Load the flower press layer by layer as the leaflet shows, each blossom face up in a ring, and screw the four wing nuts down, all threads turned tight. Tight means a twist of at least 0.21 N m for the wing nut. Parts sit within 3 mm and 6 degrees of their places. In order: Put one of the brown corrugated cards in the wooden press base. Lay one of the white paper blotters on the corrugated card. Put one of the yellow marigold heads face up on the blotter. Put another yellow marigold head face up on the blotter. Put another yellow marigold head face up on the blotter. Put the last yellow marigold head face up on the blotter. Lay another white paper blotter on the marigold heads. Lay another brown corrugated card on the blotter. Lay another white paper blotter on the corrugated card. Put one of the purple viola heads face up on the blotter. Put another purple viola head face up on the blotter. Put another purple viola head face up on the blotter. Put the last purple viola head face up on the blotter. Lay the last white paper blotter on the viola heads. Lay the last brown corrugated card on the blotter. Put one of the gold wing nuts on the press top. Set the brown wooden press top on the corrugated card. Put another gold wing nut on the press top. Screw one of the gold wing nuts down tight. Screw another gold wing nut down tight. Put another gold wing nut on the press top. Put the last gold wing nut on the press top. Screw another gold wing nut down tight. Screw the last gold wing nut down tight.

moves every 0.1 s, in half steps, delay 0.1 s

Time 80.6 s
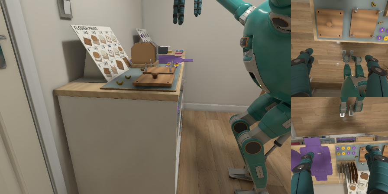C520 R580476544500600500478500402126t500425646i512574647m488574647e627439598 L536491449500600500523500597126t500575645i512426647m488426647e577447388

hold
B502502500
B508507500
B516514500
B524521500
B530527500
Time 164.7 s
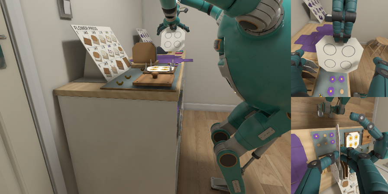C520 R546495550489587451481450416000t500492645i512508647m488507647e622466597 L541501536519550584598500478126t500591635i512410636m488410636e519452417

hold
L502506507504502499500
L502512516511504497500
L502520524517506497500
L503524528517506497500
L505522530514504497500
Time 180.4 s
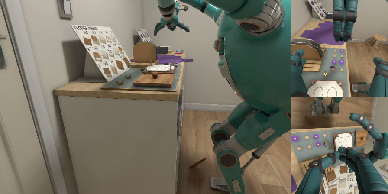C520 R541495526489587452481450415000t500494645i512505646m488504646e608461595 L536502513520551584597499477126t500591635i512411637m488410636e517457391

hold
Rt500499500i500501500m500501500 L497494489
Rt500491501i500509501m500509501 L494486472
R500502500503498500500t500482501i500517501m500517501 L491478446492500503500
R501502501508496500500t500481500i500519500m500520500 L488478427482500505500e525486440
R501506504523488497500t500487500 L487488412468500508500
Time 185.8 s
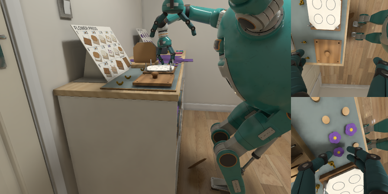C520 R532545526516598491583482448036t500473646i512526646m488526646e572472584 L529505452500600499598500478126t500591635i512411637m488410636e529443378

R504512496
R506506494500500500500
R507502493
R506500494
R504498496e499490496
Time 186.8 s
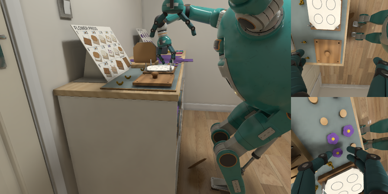C520 R535539526514599492585484451036t500473646i512526646m488526646e578467586 L529505452500600499598500478126t500591635i512411637m488410636e529443378

R567418537512474522500
R577430547509476517500
R587444554504480507500
R591454558500482500500
R590456560499482499500
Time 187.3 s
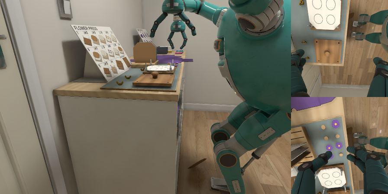C520 R555520539499600501595501469036t500473646i512526646m488526646e608463596 L529505452500600500598500478126t500591635i512411637m488410636e529443378

R579462551500486497500
R563472539500488497500
R534484522
R511494508
hold
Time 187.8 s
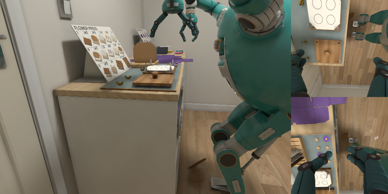C520 R571513549499600500598501479036t500473646i512526646m488526646e628467596 L529505452500600499598500478126t500591635i512411637m488410636e529443378

hold
hold
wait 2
R499500501
hold
R499500501503500500500
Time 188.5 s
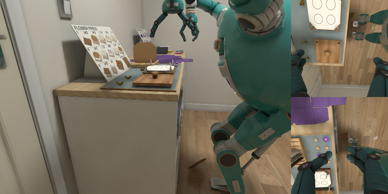C520 R571513549500600500598500479036t500473646i512526646m488526646e627467596 L529505452500600499598500478126t500591635i512411637m488410636e529443378

R497500500
R496500501503502500500
hold
R496502501503502500500
R494502503504502499500
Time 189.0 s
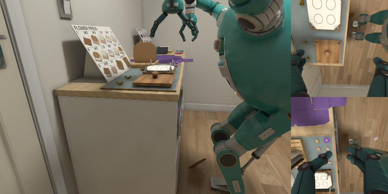C520 R570513550500600502598500478036t500473646i512526646m488526646e626466597 L529505452500600499598500478126t500591635i512411637m488410636e529443378

R494502503
R494502503503502497500
R494502500504502499500
R494502500504500499500
R493502502504500499500
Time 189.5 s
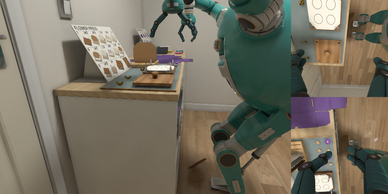C520 R569513550502600506597500477036t500473646i512526646m488526646e622465597 L529505452500600499598500478126t500591635i512411637m488410636e529443378

R492504500503502500500
R493506499501502499500
R493506499501502499500e484498502
R491506497501502499500e477510506
R491508497501504499500e477518506
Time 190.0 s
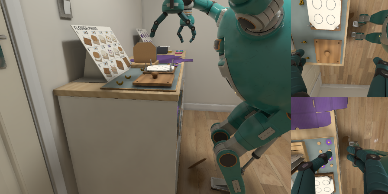C520 R567515550503600508597499475036t500473646i512526646m488526646e618465597 L529505452500600499598500478126t500591635i512411637m488410636e529443378

R491510494499504499500e477522506
R491512494e482520505
R493510496497504500500e487520504
R493510496497506500500e489522506
R494512497496506499500e489526506
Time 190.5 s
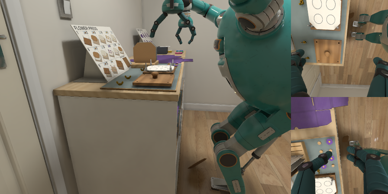C520 R565517549504600507596498472036t500473646i512526646m488526646e613471598 L529505452500600499598500478126t500591635i512411637m488410636e529443378

R496512499496506499500e492526506
R497512497494506500500e494530506
R499512499494508500500e499532507
R500512500493510499500e502534507
R500510503492512500500e507536507
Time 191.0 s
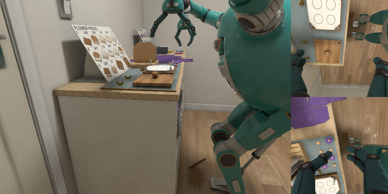C520 R564520549505600501594496465036t500473646i512526646m488526646e612479600 L529505452500600499598500478126t500591635i512411637m488410636e529443378

R503512506492514500500e511536505
R506512508493514502500e517536505
R506510511492516500500e518536504
R506508514493518499500e521530504
R509510517494518500500e525528502
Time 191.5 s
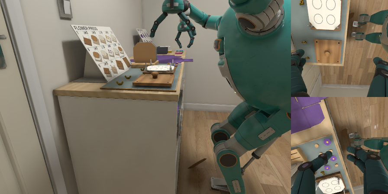C520 R565523551504600492588493453036t500473646i512526646m488526646e617489601 L529505452500600499598500478126t500591635i512411637m488410636e529443378

R513510518494520500500e534526502
R514506522493522499500e540524502
R517504525494522500500e538520498
R520504528496524499500e541522498
R520504531496524499500e545514497
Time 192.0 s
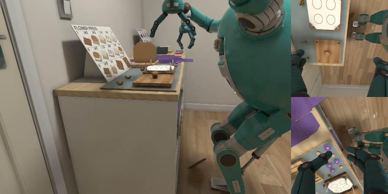C520 R568525556502599486577490437036t500473646i512526646m488526646e627496601 L529505452500600500598500478126t500591635i512411637m488410636e529443378

R522504532499524499500e544508495
R525500532501524499500e544508495
R526498534501524499500e545504494
R527498535501524499500e549498492
R529496534501524499500e544492489
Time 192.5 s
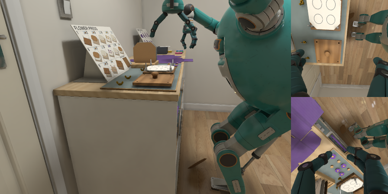C520 R575525565499599484560488421036t500473646i512526646m488526646e640498599 L529505452500600499598500478126t500591635i512411637m488410636e529443378

R529492534503524497500e545490491
R529492534503524497500e541488490
R530492532506522497500e538490490
R530488532506522497500e538486490
R530488529506520497500e537484488 Le501498501
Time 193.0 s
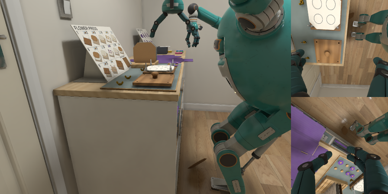C520 R583523574498599488541490409036t500473646i512526646m488526646e652495596 L529505452500600499598500478126t500591635i512411637m488410636e529443378

R529488528506518497500e535482487
R526486525506518497500e531480488
R526486522507516498500e525484488
R524488521507514498500e522484488
R521488518506514497500e521482490
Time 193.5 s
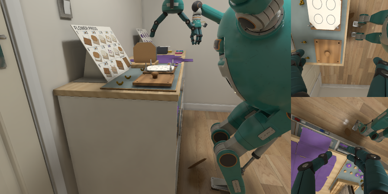C520 R591519582498600493525494403036t500473646i512526646m488526646e660491593 L529505452500600499598500478126t500591635i512411637m488410636e529443378

R520486517506512497500e517484491
R517488514506510497500e517482491
R516490513504508499500e514484491
R513490510504508499500e511492494
R509492508504506499500e510492496
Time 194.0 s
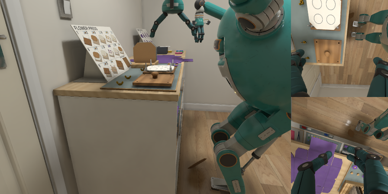C520 R595516586499600498515498401036t500473646i512526646m488526646e665487591 L529505452500600499598500478126t500591635i512411637m488410636e529443378

R507494507e510492496
R504496504501502499500
hold
R500500500
hold
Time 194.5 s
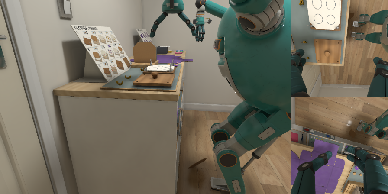C520 R597515587500600500512500401036t500473646i512526646m488526646e666486590 L529505452500600499598500478126t500591635i512411637m488410636e529442378

hold
R510510501500502500500e521496490 L500498506503498497500
R524524504500504500500e539490477 L500496511508494494500
R543540505500506500500e560488461 L499494518514490491500
R557556505501506501500e576504448 L496490527518484487500
R567574506501506501500e577528441 L496488535521482484500
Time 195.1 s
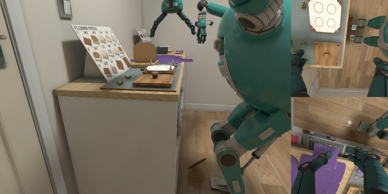C520 R603522588500600500509500400036t500473646i512526646m488526646e677484582 L529504456505600507599496483126t500591635i512411637m488410636e529444377

R569588506500506500500e571542438 L498488537525480483500
R558598501 L499488538525480483500
R542606494500500500500 L498488540525480483500
R525614488500494500500 L496490538525480483500
R513618484500490500500 L496488538525480483500
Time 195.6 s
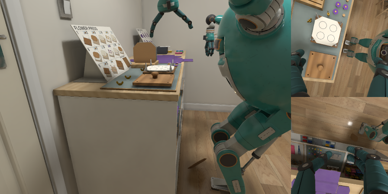C520 R618548588500600500506500400036t500473646i512526646m488526646e691496568 L529501467517593531598482500126t500591635i512411637m488410636e527448374

R508618483500490500500 L498488540525480483500
R507620482500490500500 L499490538527480481500
R507620479500490500500 L499490538527480481500
R504618476501490501500e494558486 L499490538525480483500
R500614469501488501500e491562486 L499490538525480483500
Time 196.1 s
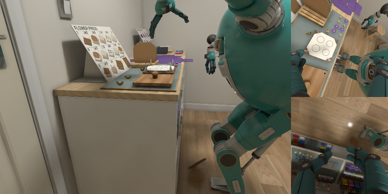C520 R620581583500600500516500401036t500473646i512526646m488526646e691509565 L528497478524579556593464511126t500591635i512411637m488410636e526453372

R494608458500488500500e484562490 L499490538525478483500
R485598444500488500500e481562490 L498488540525478483500
R476592432500486500500e477570486 L499490538525480483500
R473588424500484500500e474574481 L499492535524482484500
R471586418500484500500e470576476 L499494530521484484500
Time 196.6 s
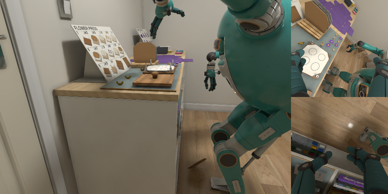C520 R616609569500600500528500404036t500473646i512526646m488526646e686528561 L528494489522560577582446518126t500591635i512411637m488410636e525457370

R469584417500486500500e467576471 L500494523515488490500
R468580416500486500500e464574465 L499496516510492493500
R466574411500486500500e464572460 L500498508506496497500
R466566406500488500500e464568454
R466554400500490500500e464562448
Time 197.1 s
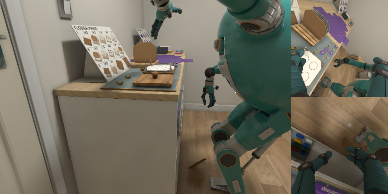C520 R607632546500600500540500408036t500473646i512526646m488526646e676548551 L528493494519550584576438519126t500591635i512411637m488410636e524458371

R466544397500490500500e462556444
R467536404500492500500e465548447
R472530417499494501500e470538454
R481520439499496501500
R488512463500498500500
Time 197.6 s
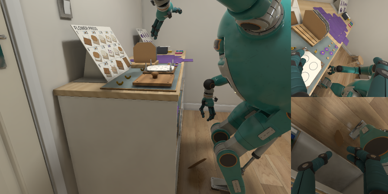C520 R599643520500600500547500412036t500473646i512526646m488526646e667560538 L528493494519550585577439519126t500591635i512411637m488410636e524458371

R494506483500498500500
hold
hold
hold
R501508504
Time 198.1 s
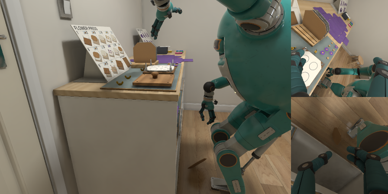C520 R598644517500600500548500412036t500473646i512526646m488526646e666561537 L528493494519550585577439519126t500591635i512411637m488410636e524458371

R502520507
R500534511
R499548516
R500558520
R502562521e479512499
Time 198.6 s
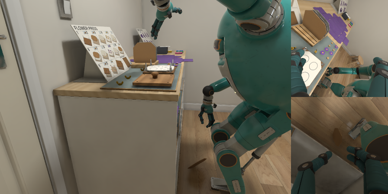C520 R598654521500600500548500412036t500473646i512526646m488526646e663563538 L528493494519550585577439519126t500591635i512411637m488410636e524458371

R500560520e477512498
R500554517500500500500e477512500
R500538514e482508502
R502524510e489506500
R500512503500500500500
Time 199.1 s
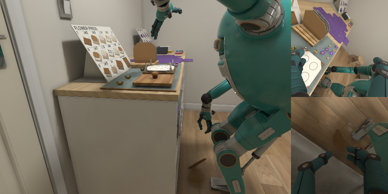C520 R598667525500600500548500412036t500473646i512526646m488526646e658565538 L528493494519550585577439519126t500591635i512411637m488410636e524458371

hold
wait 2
L500498500
R503506500e493504521
R503514500e488508533 Le503504500
R503520503499500499500e488516533 Le503508500
